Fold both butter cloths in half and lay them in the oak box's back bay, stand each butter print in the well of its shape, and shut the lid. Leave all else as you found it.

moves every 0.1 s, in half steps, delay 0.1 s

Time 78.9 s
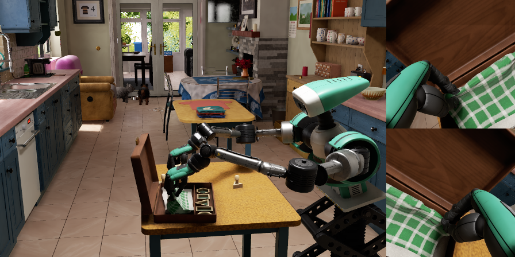C514 R483663672484598489402483495000t515541624i524547625m506552625r490543556l478542551e565637747 L483663625483598510599517500000t514465624i524451625m506449625r490457556l478458551e593629585

R474548508500502510500 L477544502500500510500
R485550508501500508500 L488546502501500508500e500516502
R490544509501500506500 L493542503501500508500
R492536509501500506500 L496532501
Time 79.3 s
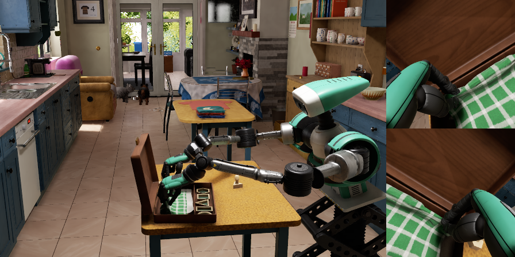C514 R478671672478597489403478495000t515541624i524547625m506552625r490543556l478542551e565641746 L479671625478597510598522500000t514465624i524451625m506449625r490457556l478458551e592632586

R494522509 L498520502
hold
hold
hold
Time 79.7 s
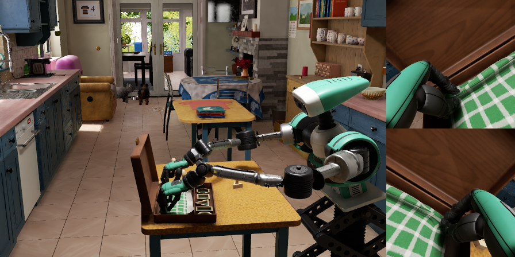C514 R478675672476596489403475495000t515541624i524547625m506552625r490543556l478542551e566643747 L478675625476596510597525500000t514465624i524451625m506449625r490457556l478458551e593634586

R505488509501500496500e499486508 L508488503500500498500
R513472508501500494500 L518470503499500494500
R527446510502500490500 L530444503500500490500
R539430510502500486500 L542426505500502488500
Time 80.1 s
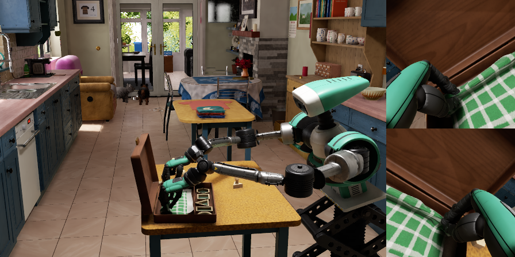C514 R481670672480597489402479495000t515541624i524547625m506552625r490543556l478542551e565640748 L482670625479597510598521500000t514465624i524451625m506449625r490457556l478458551e594632585

R551420510501500484500 L554418507500502486500
R562422508503500484500 L564420504499502484500
R574428508503500484500e501464520 L576426504499500484500e527460470
R586438508503500484500e502468525 L586436504500500486500e534464465
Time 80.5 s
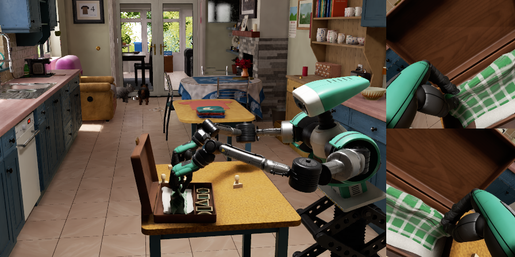C514 R492656673489599489401488495000t515541624i524547625m506552625r490543556l478542551e565635750 L493656625488599510599512499000t514465624i524451625m506449625r490457556l478458551e597626581

R596456508502500486500e506482527 L598454506500500488500e543476458
R602472507502498490500e507494530 L605470505500500490500e550488456
R607488505501498492500e509500532 L609486504502500490500e556494455
R608498508501500492500e508504528 L611496504501502492500e558500455
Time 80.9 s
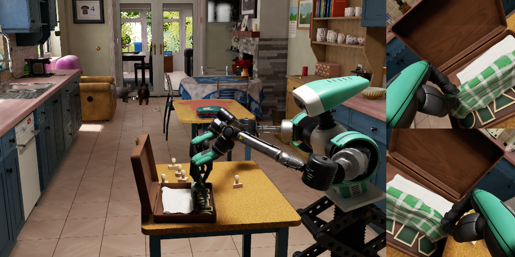C514 R515647673497599490400496495000t515541624i524547625m506552625r490543556l478542551e566631756 L516648626496599510600504499000t514465624i524451625m506449625r490457556l478458551e609621569

R606506507501500492500e506506523 L609502506501502494500e559502459
R598514506e505510519 L600512506499500494500e558504467
R576530506e508514515 L576526504
R546544505503500496500 L546540504
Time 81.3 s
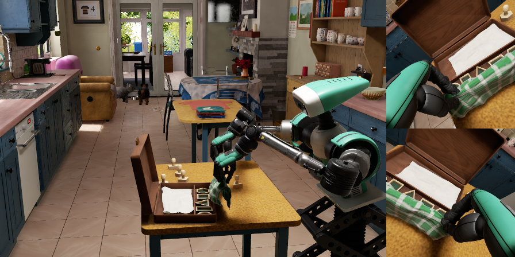C514 R534649674499599489400498495000t515541624i524547625m506552625r490543556l478542551e567633760 L535649626498600509600502499000t514465624i524451625m506449625r490457556l478458551e618622563

R495546503 L498542502
R451536502 L453534500
R425522502500500500500 L425520500500500500500
R416512502500500502500 L417512501502500502500
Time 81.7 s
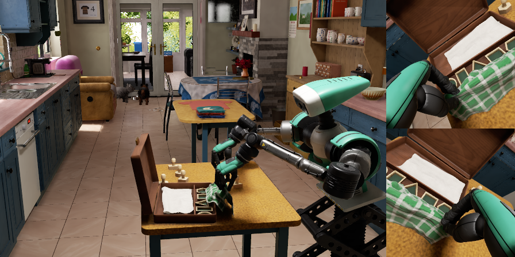C514 R529657674500600490400500495000t515541624i524547625m506552625r490543556l478542551e568637760 L530657626499600509600501499000t514465624i524451625m506449625r490457556l478458551e617624564

R415506502499500504500 L415506498501500504500
R415506502499500506500e496494489 L415504498501500506500
R415510502499500508500 L417508499499500508500
R418514503500500510500 L419512499498500510500e460502532
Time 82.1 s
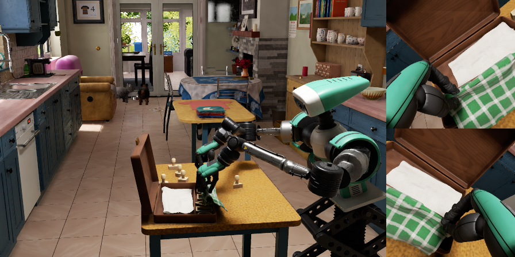C514 R511659673497599490400497495000t515541624i524547625m506552625r490543556l478542551e567636757 L513659626496599510600504499000t514465624i524451625m506449625r490457556l478458551e607626570

R422518503500500510500 L423516500500500510500e465504531
R424520504498500512500 L427518500500500512500e467510531
R430526505500500514500 L433526499500500514500e471516528
R434532505500500514500 L437530500500500514500e475518526
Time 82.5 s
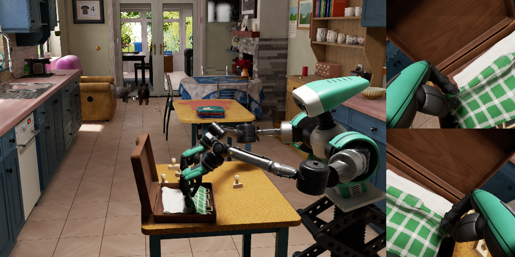C514 R496663673490599490401489495000t515541624i524547625m506552625r490543556l478542551e566637753 L497663626489599510599511499000t514465624i524451625m506449625r490457556l478458551e600627577

R440536504500500514500 L441534498500500514500e477518527
R446536505500500512500 L447534499500500514500
R455536505500500512500 L456536499500500512500
R461536506500500512500 L462536500500500510500
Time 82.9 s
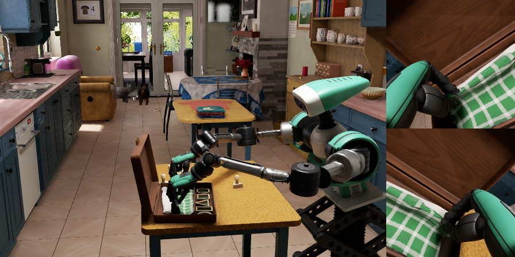C514 R485671673482598489402481494000t515541624i524547625m506552625r490543556l478542551e566640750 L486671625481598510598519498000t514465624i524451625m506449625r490457556l478458551e596631582

R465534506498502510500 L468530499500500510500
R472528508499502508500 L476524500501498508500
R485516506 L486514500501498506500
hold
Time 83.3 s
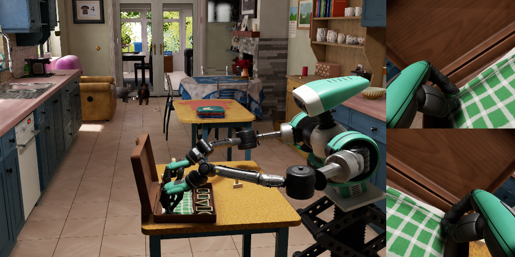C514 R479676673477597489403476495000t515541624i524547625m506552625r490543556l478542551e566643748 L480676625476596510597524499000t514465624i524451625m506449625r490457556l478458551e594635585

R497500506502500502500
hold
hold
R499500506t501512495 Lr499500500
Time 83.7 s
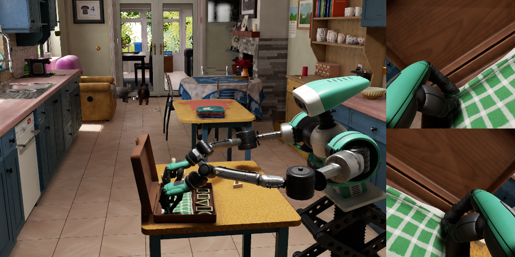C514 R479676673476596489403475495000t515541624i524547625m506552625r490543556l478542551e566643748 L480676625475596510597525499000t514465624i524451625m506449625r490457556l478458551e594635585

R501498504t501506498i499500500m500498498r500499502l500499501 Lt502490497i499502499m500500499r499501502l500501501
R506488503t500495500i501509501m500507499r500499504l501499503 L502498502t501500499i500491501m500491500r500501503l501501503
R508474503t500487501i500513501m500513500r500497507l501497506 L504496503t501507500i501486500m500485500r500502508l501502507
R514448502t500486501i500513500m500513501r500498507l501498507 L507488505t501509500i501483500m500486500r500501505l500501504
R518426501i499513500r500499505e496466512 L509474508i500486500m500492501
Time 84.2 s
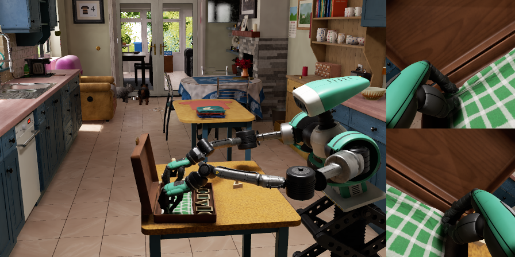C514 R480673673476596489403475495010t515534624i524557625m506561625r490540562l479539556e566641749 L481676625475596510597525499012t515467624i524443627m506438625r490459562l479460556e594635584

R523408508i500508500 L513450506i500493499r500500502l500500502
R523406522500498498500i500504500r500500502l500500501 L518430503i500499499
R513430555501494494500r500500501 L524412500i500501499r500500502e513460482
R500462589503492492500 L533408497r500500502l501500501
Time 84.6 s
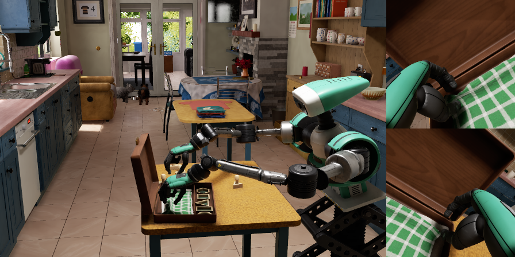C514 R485654676476597489403476494024t515528624i524567625m506566626r490540566l479539559e566634755 L484665626475596510597525499024t515473624i524434625m506433626r490459564l478460558e596629581

R490488610504492490500 L551418484502504498500
R487498613504492490500e525496567 L572436471507506497500
R488502611506492491500e526494563 L588454456509506495500l500501501
R488500611505490493500e527494557 L595466451509506495500
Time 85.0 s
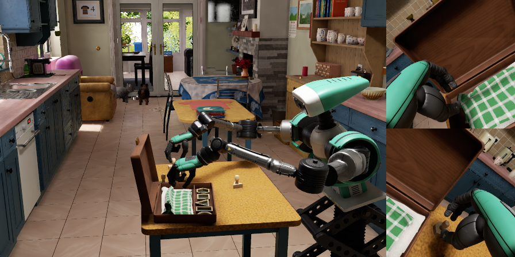C514 R483652699484598491402483488024t515527624i524566625m506566626r490540566l479539559e571633769 L496649622476596513597525498025t515473624i524434625m506433626r490459566l479460559e606625571

R487504613506490491500 L598474449509508495500
R485502613506492491500 L597472451509508495500
R487504613506492491500 L598476449509508493500
R487502613505492493500 L598474449509508493500
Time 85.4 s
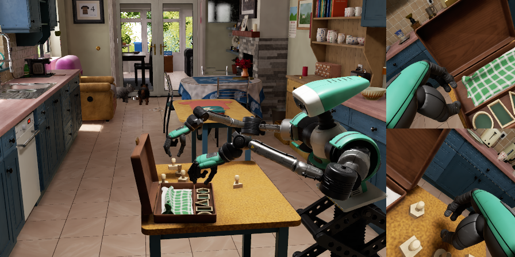C514 R480653722491599494402490481024t515527624i524566625m506566626r490540566l479539559e576633777 L516643611479596520597523494025t515473624i524434625m506433626r490459566l478461560e625625560

R487502613505490493500 L598474449509508493500
R488504611505490493500e510490516 L597474451509508493500
R486510607507492493500e510486512 L596476449511508494500
R488516599507492495500 L596476449511508494500
